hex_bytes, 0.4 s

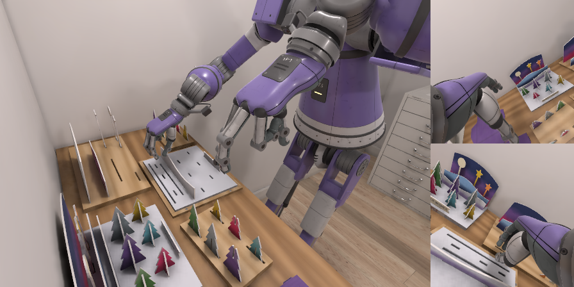R -156 435 655, -12 99 -6, -85 -14 -51, 13, tips 15 33 124, 23 61 125, 7 61 125, -10 41 63. L 65 201 319, 0 100 0, 84 0 54, 96, tips 15 12 123, 23 -106 124, 6 -106 125, -10 -41 66. Base. Camera 1337, 1 52 86, 100 -3 0

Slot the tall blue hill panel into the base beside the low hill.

590BFC7467598177EEDCE8008008008008008008008008008017FA80E800800800800800800000800800800800800800800800800800800800800800800
